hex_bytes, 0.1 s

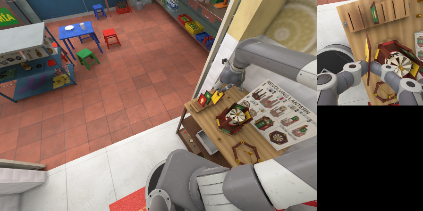R 374 579 456, 9 99 9, 98 -10 19, 0, tips 0 -14 175, 30 104 172, 0 7 178, -30 101 175. Base. Camera 925, 0 86 51, 100 1 0

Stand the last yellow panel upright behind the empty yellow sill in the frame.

7408BB7CF81681587EFF28008008008007E8808800800800800800800800800800
